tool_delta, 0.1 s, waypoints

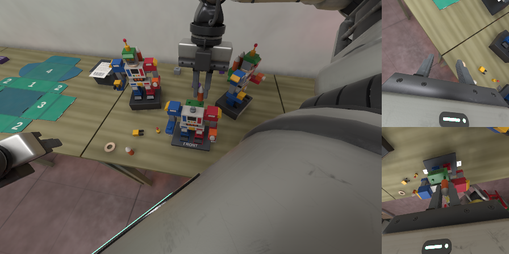R 27 252 277, -4 98 -20, 99 0 -17, 16. L -364 297 126, -35 78 51, 82 0 57, 54. Base. Head -36 57. Camera 451, 0 84 54, 100 0 0

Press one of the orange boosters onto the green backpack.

R500501508500500500484 L501500500501499499500 B500500500 E503500
